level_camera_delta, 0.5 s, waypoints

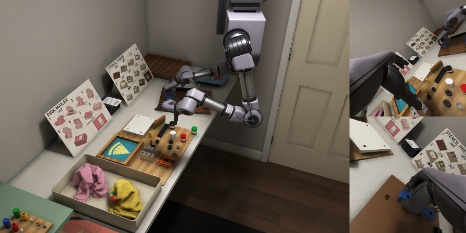R -24 1376 2116, 0 100 3, -100 -1 8, 19, tips 15 29 124, 22 63 125, 5 63 125, -12 43 55, -28 40 51. L -19 1162 1616, -22 94 27, 59 34 -73, 96, tips 15 12 123, 26 -105 124, 5 -106 125, -16 -106 122, -40 -102 103. Base. Camera 1450, 1 59 81, 100 -1 0

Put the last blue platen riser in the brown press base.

R500513500500500500485t505532486i499484494m500481490r500500500l500500500 L500500500 B500500500
